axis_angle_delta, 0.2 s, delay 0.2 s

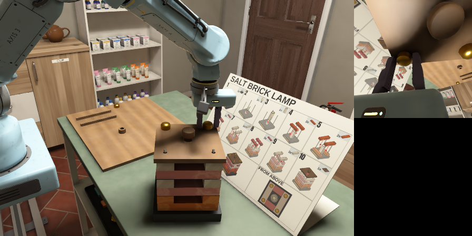R 527 -266 209, 0 0 -100, -89 46 0, 33. Base. Camera 118 -741 544, 51 73 -46, 83 -56 2

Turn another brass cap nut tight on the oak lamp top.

position: -0.1 -1.2 0.0; rotation: 0.01 0.01 1.00 46.7
base: 0.0 0.0 0.0
